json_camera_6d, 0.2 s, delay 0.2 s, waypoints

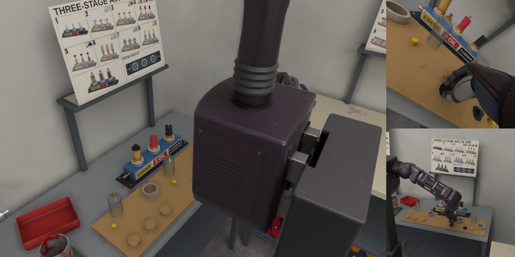R 52 162 1200, -2 82 58, -76 -39 53, 11, tips 13 27 105, 20 50 106, 6 52 105, -8 34 55, -18 33 50. Base. Camera 852, 2 -82 -58
{"arm": {"position": [0.052, 0.162, 1.200], "rotation": [-0.654, 0.425, -0.626, -0.756, -0.388, 0.527], "gripper": 0.011, "thumb": [0.013, 0.027, 0.105], "index": [0.020, 0.050, 0.106], "middle": [0.006, 0.052, 0.105], "ring": [-0.008, 0.034, 0.055], "little": [-0.018, 0.033, 0.050]}, "base": [0.000, 0.000, 0.000]}

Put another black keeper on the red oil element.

{"arm": {"position": [0.053, 0.161, 1.200], "rotation": [-0.654, 0.424, -0.626, -0.756, -0.384, 0.530], "gripper": 0.000, "thumb": [0.013, 0.035, 0.103], "index": [0.019, 0.047, 0.105], "middle": [0.006, 0.049, 0.104], "ring": [-0.008, 0.034, 0.052], "little": [-0.018, 0.033, 0.046]}, "base": [0.001, 0.001, 0.000]}
